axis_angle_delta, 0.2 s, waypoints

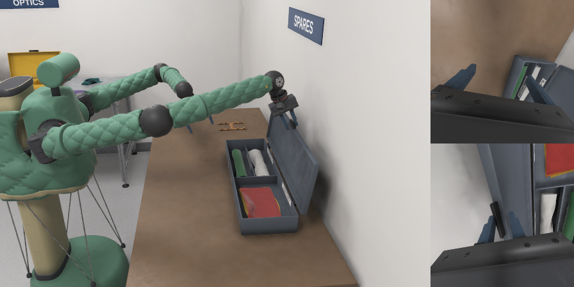R 1097 -234 1090, 41 0 -91, -91 -1 -41, 30. L 720 107 962, 38 0 -93, 93 0 38, 108. Base. Camera 703 -1689 1686, 4 91 -42, 100 -6 -2

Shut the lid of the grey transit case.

right position: -3.3 -0.1 0.9; rotation: 0.62 0.78 0.05 0.6; gripper: 2.2
left position: 0.0 0.0 0.0; rotation: -0.52 0.85 0.05 0.6; gripper: 10.8
base: 0.0 0.0 0.0
